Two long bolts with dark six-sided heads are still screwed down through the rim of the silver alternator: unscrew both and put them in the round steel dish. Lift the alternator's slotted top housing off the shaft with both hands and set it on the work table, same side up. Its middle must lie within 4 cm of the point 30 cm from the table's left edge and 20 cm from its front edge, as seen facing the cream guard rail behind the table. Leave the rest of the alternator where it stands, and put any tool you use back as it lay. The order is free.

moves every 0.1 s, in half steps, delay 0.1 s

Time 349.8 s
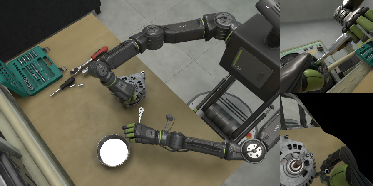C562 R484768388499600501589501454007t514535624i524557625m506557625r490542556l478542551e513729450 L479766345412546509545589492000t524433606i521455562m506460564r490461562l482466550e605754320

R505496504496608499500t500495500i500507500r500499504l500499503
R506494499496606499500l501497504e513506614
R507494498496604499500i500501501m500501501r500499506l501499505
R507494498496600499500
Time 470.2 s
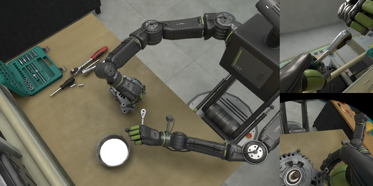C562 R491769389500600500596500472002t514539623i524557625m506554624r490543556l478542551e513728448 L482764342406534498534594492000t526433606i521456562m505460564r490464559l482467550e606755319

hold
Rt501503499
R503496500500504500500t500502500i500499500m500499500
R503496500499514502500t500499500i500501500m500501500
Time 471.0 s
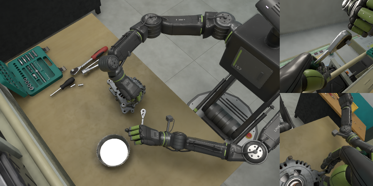C562 R491769390499600501568502427013t514533624i524562625m506560625r490542556l478541552e514729465 L482764342406534498534594492000t526433606i521456562m505460564r490464559l482467550e606755319

R506494499496606499500r500498507l501498506
R506496499496602499500r500499504l501499503
R507496498496594499500r500500504l500500503
R507494498497588500500r500500502l500500502e516480541
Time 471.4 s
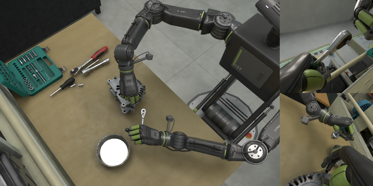C562 R492769390500600501500501400019t514530624i524564625m506565625r490541563l478540557e518728482 L482764342406534498534594492000t526433606i521456562m505460564r490464559l482467550e607755318

R506496499497586500500t501499500r500500502
R506496499497586500500t501499500r500500502
R504498498498588499500t500500501l501500501e495506491
R504498498498592499500r500499501
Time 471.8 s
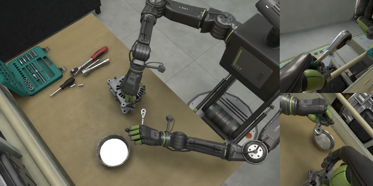C562 R492769390500600501440501420020t515529624i524564625m506565625r490541565l479539559e519725484 L482764342406534498534594492000t526433606i521456562m505460564r490464559l482467550e606755319

R501498498498598499500
R501496498498604499500
R503498497498606499500e480488411
R504498498500606500500
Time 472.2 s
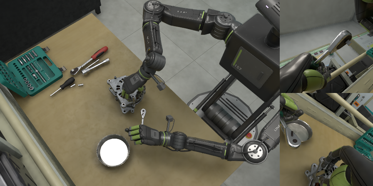C562 R492769389501600499402500482020t515530625i524564625m506565625r490540566l479539559e515725471 L482764342406534498534594492000t526433606i521456562m505460564r490464559l482467550e606755319

R503498500501602498500e489482403
R503498500501568498500
R502498501503528500500
hold
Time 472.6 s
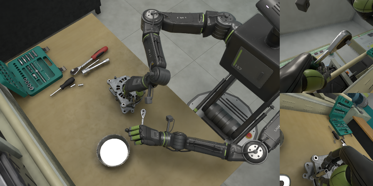C562 R492769389500600500405500531020t515530625i524564625m506565625r490540566l479539559e513722458 L482764341406534498534594492000t526433606i521456562m505460564r490464559l482467550e606755319

hold
Rt500505500i500496500m500496500
R504496498
Rt500506500i500496500m500496500
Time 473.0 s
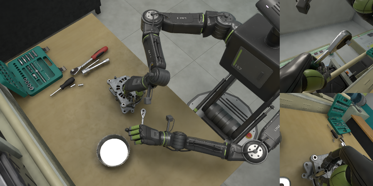C562 R492769390500600501405500531013t515533625i524561625m506562625r490540566l479539559e513722458 L482764342406534498534594492000t526433606i521456562m505460564r490464559l482467550e606755319

Rt500504500i500496500m500496500
Ri500496500m500496500
Rt500504499i500499500m500499500
Rt501509497i499497499m500497499r500500498l500500499
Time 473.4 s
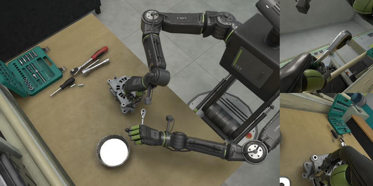C562 R492769389500600501405500531006t515537625i524558625m506558625r490540566l479539559e513722458 L482764342406534498534594492000t526433606i521456562m505460564r490464559l482467550e606755319

Ri499497499r500500497l500500497
R503498500499496502500t501503499m500499499
R503498500500460500500t500503499i499496499m500498499r500500497l500500498
R503496500502418501500t500504499r500500497l500500498e507498573
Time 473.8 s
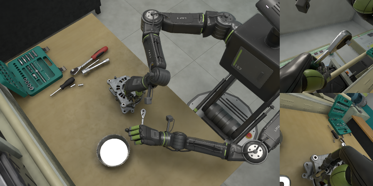C562 R492769389500600501402500520004t515539624i524558625m506557624r491540563l479540556e513723461 L482764341406534498534594492000t526433606i521456562m505460564r490464559l482467550e606755319

R503496503502398501500t500506498i499495498l500501498
R503496503502394501500t500508498r500500497l501501498
R504496501500394500500t500509497i499494498m500498499l501501498
R503496500499396502500m500497499r500501497l500501498e521506566
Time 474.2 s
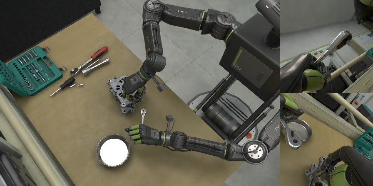C562 R492769390501600502415502447002t515540624i524558625m506557624r491540559l479541554e517724479 L482764342406534498534594492000t526433606i521456562m505460564r490464559l482467550e606755319

R500496500499402502500i499494498l500500498
R500494500499410502500m500496498r499501498l500501498
R500496500499414502500
R500498500499414502500
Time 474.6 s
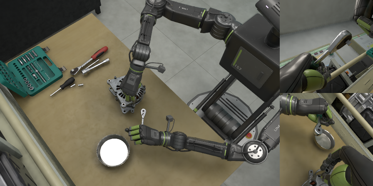C562 R492769390500600501468501405002t514540624i524557625m506557624r490541557l479542551e519725485 L482764342406534498534594492000t526433606i521456562m505460564r490464559l482467550e607755319

R500498500500414500500t502509497r500502499
R500498500502408501500
R501498498502400501500
R501498498502394501500
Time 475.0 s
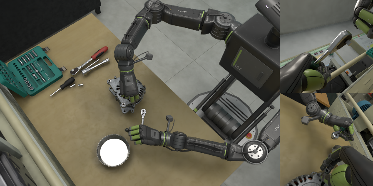C562 R491769390500600501536501407002t514540624i524557625m506557624r490543556l479542551e516728475 L482764342406534498534594492000t526433606i521456562m505460564r490464559l482467550e607755319

R501500498502392501500
R503498500503392500500
R503498500504396501500e495486380
R504498498503428503500
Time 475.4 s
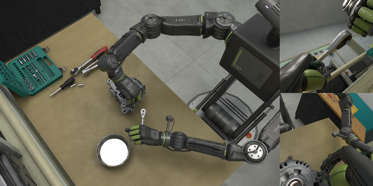C562 R491769389501600500591499459002t514540624i524557625m506557624r490543556l479542551e513728452 L482764341406534498534594492000t526433606i521456562m505460564r490464559l482467550e607755319

R503498500503470503500
R502498504502494501500
Rt503505499i499497499m500498500
hold
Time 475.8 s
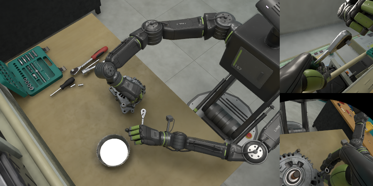C562 R491768389501600500596499472002t514540624i524557625m506557624r490543556l479542551e513728448 L482764342406534498534594492000t526433606i521456562m505460564r490464559l482467550e606755319

R504498498502500501500
R504498498502502501500t501503499i500498499m500499499
R503498500500506500500t499501500i500499500m500500499
R502496501500526500500t499498500i500501500m500503500
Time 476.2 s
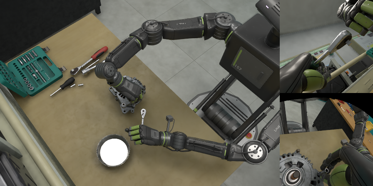C562 R491768389500600500595500470003t515539624i524558625m506557624r490543556l479542551e513728448 L482764341406534498534594492000t526433606i521456562m505460564r490464559l482467550e606755319

R503496503499564502500t499496500i500504500m500505501
R503498503499594502500t500492500i500507500m500507501r500499502l500499501e502506605
R503496503497604500500m500506500r500499504l500498504
R504494501496606499500i500503500m500502500l500499503
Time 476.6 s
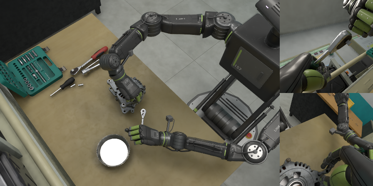C562 R491769390499600502562502422017t514532624i524564625m506564625r490542558l478541552e514729467 L482764342406534498534594492000t526433606i521456562m505460564r490464559l482467550e606755319

R506494499496604499500r500499506l500499505
R506496499497600500500e519488572
R507496498497592500500t500499500r500499505l501499504
R507496498496586499500r500500502
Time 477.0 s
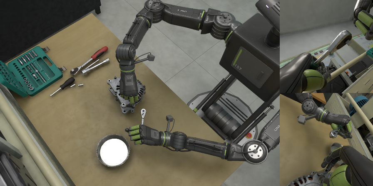C562 R492769390500600502493502400019t515530624i524564625m506564625r490541564l478540558e518727483 L482764341406534498534594492000t526433606i521456562m505460564r490464559l482467550e607754319

R506496499497584500500m500501500r500500502
R506496499497586500500l500500501
R504496498497590500500
R503498497498596499500
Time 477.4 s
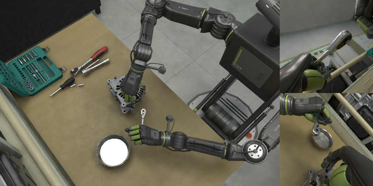C562 R492769390500600501435500424020t514530624i524564625m506565625r490541566l479539559e518725484 L482764342406534498534594492000t526433606i521456562m505460564r490464559l482467550e606755319

R501498498498600499500
R501498498498604499500
R503498500500606500500e481488407
R503498500501606498500
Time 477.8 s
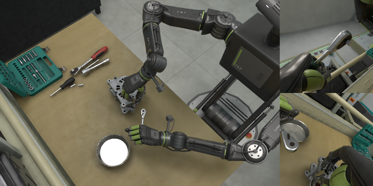C562 R492769390500600500401500490020t514530624i524564625m506565625r490541566l479539559e514724469 L482764342406534498534594492000t526433606i521456562m505460564r490464559l482467550e606755319

R503498500501590498500e491484416
R504498498501550498500
hold
R503498503
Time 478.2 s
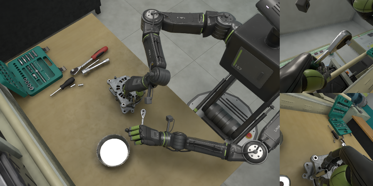C562 R492769389500600500405500531020t514530624i524564625m506565625r490541566l479539559e513722458 L482764341406534498534594492000t526433606i521456562m505460564r490464559l482467550e606755319

R503498503502500501500
R503498500
hold
hold
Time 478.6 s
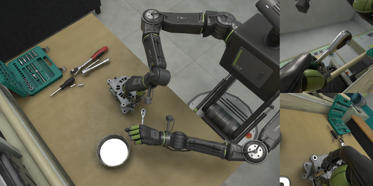C562 R492769389499600501405499531020t514530624i524564625m506565625r490541566l479539559e513722458 L482764342406534498534594492000t526433606i521456562m505460564r490464559l482467550e606755319

Rt501504500i500497500m500497500
Rt501505500i500496500m500496500
Rt500505500i500496500m500496500
Rt500504500i500496500m500496500
Rt500503500i500496500m500496500
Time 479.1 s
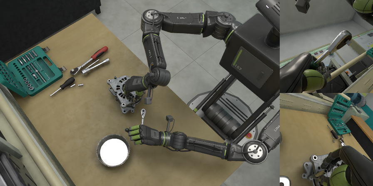C562 R492769390499600501405499531011t515534624i524560625m506561625r490541566l479539559e513722458 L482764342406534498534594492000t526433606i521456562m505460564r490464559l482467550e606755319

Rt500502499i499499500m500499500
Rt501507498i499497499m500497499r500500498l500500499
Rt501508498i499497499r500500497l501500497
R503498500500498500500t500504499i500498499m500499499
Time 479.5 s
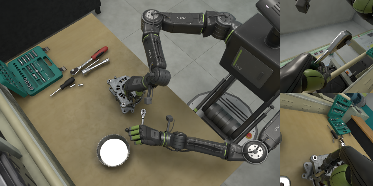C562 R492769390499600501405499531005t515538624i523558625m506557625r490541565l479539559e513722458 L482764341406534498534594492000t526433606i521456562m505460564r490464559l482467550e606755319

R503498500500466500500i500497499r500500497l501500497
R503496500500422500500r500500497
R503496503502398501500t500503499i499496499m500499500l500501498e512504593
R503496503502394501500t500504499m500498500r500501498l500501498
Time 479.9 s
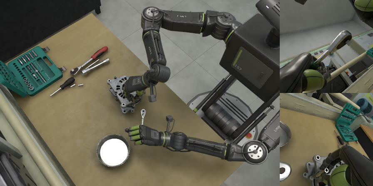C562 R492769389500600501400500495004t515539624i524558625m506557624r490540561l479539555e515723470 L482764341406534498534594492000t526433606i521456562m505460564r490464559l482467550e606755319

R504494501502394501500t500506498i499495498r500501498
R503496500500396500500t500507498m500497499r499501497l500501498
R501496498499402502500t500509497i499494498
R500496500499410502500r499501498l500501498
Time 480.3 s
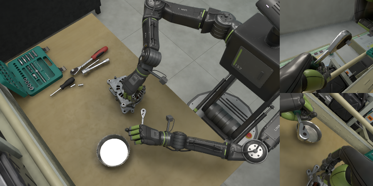C562 R492769390501600502432502427003t515539624i524557625m506556624r490541558l479541553e518725483 L482764342406534498534594492000t526433606i521456562m505460564r490464559l482467550e606754319

R500496500499414502500t502508497r500501498
R500496500500414500500i499496499m500496498
R500496500500414500500r500501499
R500498500502410501500
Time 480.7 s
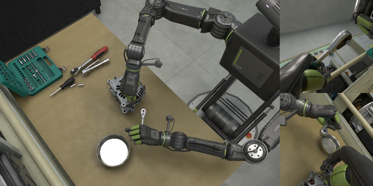C562 R492769389500600501490501400002t515539623i524557625m506557624r490542556l478541551e518727482 L482764342406534498534594492000t526433606i521456562m505460564r490464559l482467550e606754319

R500500500502400501500
R501500498502394501500
R501498498502392501500
R503498500502392501500e487492386
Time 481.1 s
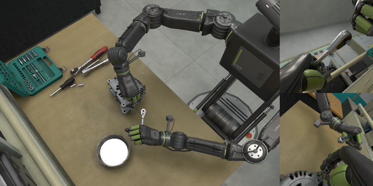C562 R491769389500600500560500420002t516539623i524557625m506556624r490543556l478542551e514730465 L482764341406534498534594492000t526433606i521456562m505460564r490464559l482467550e606754319

R503498500503394500500
R503498500504424501500
R503498500503466503500
R503498503t500506498m500497499l500500499
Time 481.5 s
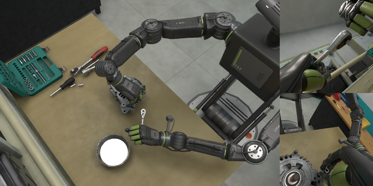C562 R491768389501600500596499471002t515539623i524557625m506556624r490543556l478542551e513728448 L482764341406534498534594492000t526433606i521456562m505460564r490464559l482467550e607755319

Rt500504499i499496498m500498499
Ri499497499
hold
Rt501504499i499498499m500499499
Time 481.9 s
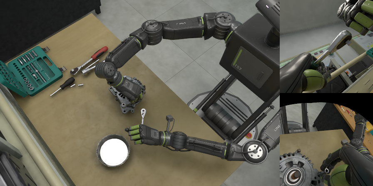C562 R491768389500600500596500472003t514538624i524557625m506556624r490543556l478541551e513728448 L482764342406534498534594492000t526433606i521456562m505460564r490464559l482467550e606755319

R503496500500504500500t500501500i500499500m500499500
R502496501500518500500t500499500i500501500m500501500
R503498503500554500500t500497500i500503500m500503500e496502559
R504498501499586502500t500494500i500505500m500506500l500500501
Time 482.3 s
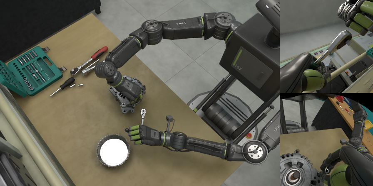C562 R491768389500600501593500462005t514537624i524558625m506557624r490543556l478541551e513728453 L482764341406534498534594492000t526433606i521456562m505460564r490464559l482467550e606755319

R503496503497602500500t501493500i500507500m500507501r500500503l500499503
R504494501496606499500i500504500r500499504l501497504
R506494499496604499500r500498507l500499504e518492598
R507494498497602500500l501500502
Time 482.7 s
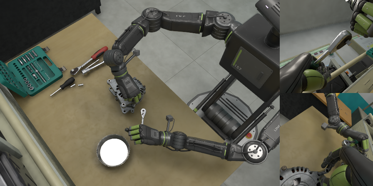C562 R491769390500600501542501409019t515530624i524564625m506564625r490542559l478539554e516728475 L482764342406534498534594492000t526433606i521456562m505460564r490464559l482467550e607755319

R507494498497594500500r500500503l501500502
R507494498494588501500r500500502l500500502
R506496499496586499500r500500502l500500502
R506496499497586500500l500500502
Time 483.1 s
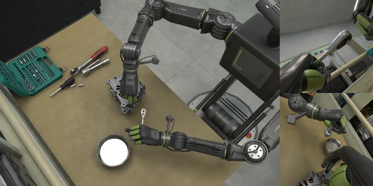C562 R492768389500600501475501403019t515530624i524564625m506565625r490541564l478540557e519726485 L482764341406534498534594492000t526433606i521456562m505460564r490464559l482467550e607755319

R504498498498588499500r500499501
R504498498498594499500r500499501l500500502e487506466
R503498500498598499500
R501498498498602499500l501500501
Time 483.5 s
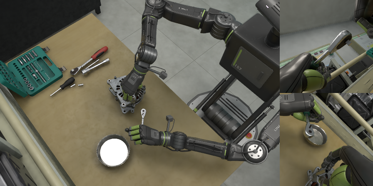C562 R492769390500600500420501440019t515530624i524564625m506565625r490540566l478539559e517726479 L482764341406534498534594492000t526433606i521456562m505460564r490464559l482467550e606755319

R501498498500606500500e480482411
R503498497500608500500
R503496500500600500500e490478404
R504500501501562498500
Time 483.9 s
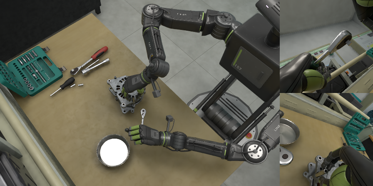C562 R492769389500600499401500513019t515530624i524564625m506565625r490540566l479539560e513723461 L482764341406534498534594492000t526433606i521456562m505460564r490464559l482467550e606755319

R502496501503524500500
R503498503
hold
Rt500503500i500497500m500496500
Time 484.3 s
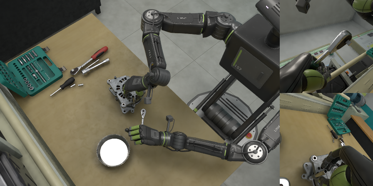C562 R492768390499600500405499532019t515530624i524564625m506565625r490540566l479539560e513722458 L482764342406534498534594492000t526433606i521456562m505460564r490464559l482467550e606755319

hold
Rt500503500i500496500m500495500
Rt500503500i500496500m500495500
Ri500496500
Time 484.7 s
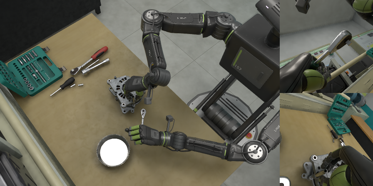C562 R492769390500600501405499531012t515533624i524560625m506560625r490540566l479539560e513722458 L482764341406534498534594492000t526433606i521456562m505460564r490464559l482467550e606755319

Rt500503500i500497500
Rt500503500
Rt500502500m500498500
Rt500505498i499497499m500497499r500500498l500500498
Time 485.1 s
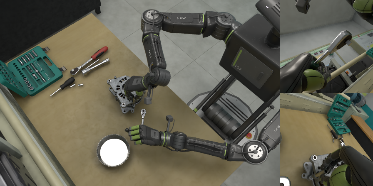C562 R492769390500600501405499531006t515536624i524558625m506557625r490540566l479539560e513722458 L482764341406534498534594492000t526433606i521456562m505460564r490464559l482467550e606755319

Rt500502499i499498499m500498499r500500497
R503498500500492500500t500503499i499497499m500498499r500500497l500500497
R503496500500456500500r500500497
R503496500500416500500t501505499i500496499m500498499r500500497l500500498
